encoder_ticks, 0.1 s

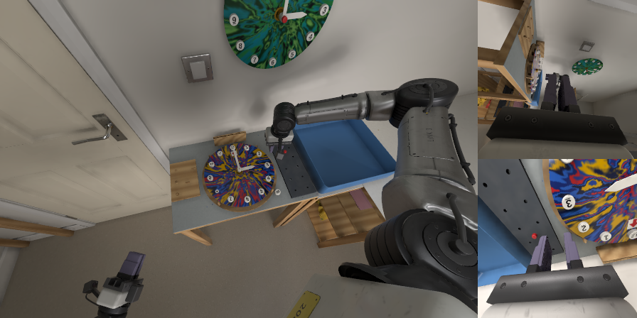R joints 82 78 -105 113 79 -69 -103, 401 -435 98, 0 0 -100, 64 77 0, 25. L joints 70 59 -124 118 81 42 -115, 418 163 118, 57 -82 2, -1 1 100, 8. Torso joints 466. Base. Head -43 59. Camera 209 -46 691, 37 -35 -86, -69 -73 0
2977,2938,849,3338,2944,1260,876,25,2845,2718,636,3388,2973,2529,744,8,466,0,0,2048,1554,2725

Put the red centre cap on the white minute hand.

2964,2995,857,3301,2962,1275,791,25,2845,2718,636,3387,2973,2530,744,9,466,0,0,2048,1553,2724
